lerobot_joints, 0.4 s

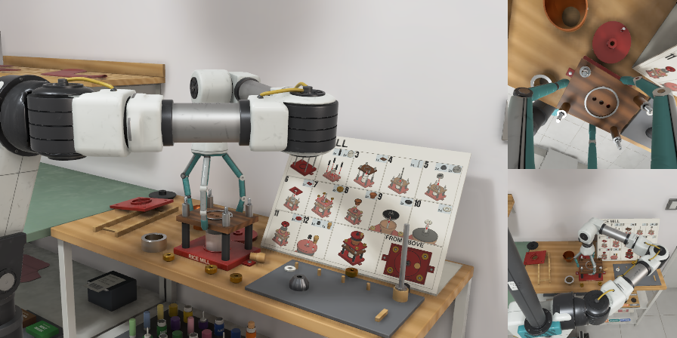R joints 94 60 -85 117 -88 95 -29, 425 -214 91, 0 -1 -100, -7 -100 1, 117, tips 0 -59 200, 60 34 199, -59 34 200. Torso joints 321. Base. Camera -531 -906 471, 83 50 -22, 52 -85 2
{"j1.pos": 94.2, "j2.pos": 60.3, "j3.pos": -85.4, "j4.pos": 117.0, "j5.pos": -88.0, "j6.pos": 95.3, "j7.pos": -29.2, "grip.pos": 67, "thumb_x.pos": 0.0, "thumb_y.pos": -58.6, "thumb_z.pos": 200.2, "index_x.pos": 59.6, "index_y.pos": 34.3, "index_z.pos": 199.4, "middle_x.pos": -58.8, "middle_y.pos": 34.0, "middle_z.pos": 199.5, "t1.pos": 321.3, "forward.pos": 0.0, "left.pos": 0.0, "turn_left.pos": 0.0}

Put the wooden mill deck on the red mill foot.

{"j1.pos": 93.6, "j2.pos": 60.4, "j3.pos": -85.7, "j4.pos": 117.0, "j5.pos": -88.6, "j6.pos": 94.7, "j7.pos": -29.3, "grip.pos": 66, "thumb_x.pos": 0.0, "thumb_y.pos": -58.6, "thumb_z.pos": 200.4, "index_x.pos": 60.2, "index_y.pos": 34.8, "index_z.pos": 200.0, "middle_x.pos": -59.4, "middle_y.pos": 34.5, "middle_z.pos": 200.0, "t1.pos": 321.2, "forward.pos": 0.0, "left.pos": 0.0, "turn_left.pos": 0.0}
